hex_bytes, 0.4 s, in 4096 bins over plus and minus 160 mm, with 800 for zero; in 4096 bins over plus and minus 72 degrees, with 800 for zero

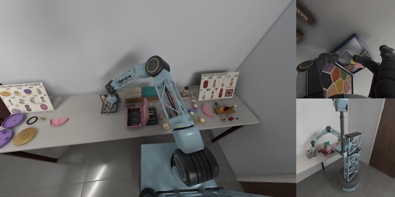R -361 866 606, -17 98 -5, -57 -14 -81, 38, tips 0 -32 158, 30 106 171, 0 30 160, -30 106 170. Base. Camera 1705, 0 78 63, 100 0 0

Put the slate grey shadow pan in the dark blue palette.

7E07E283C8087FC83DD85800800800800800800800800800800800800800800800
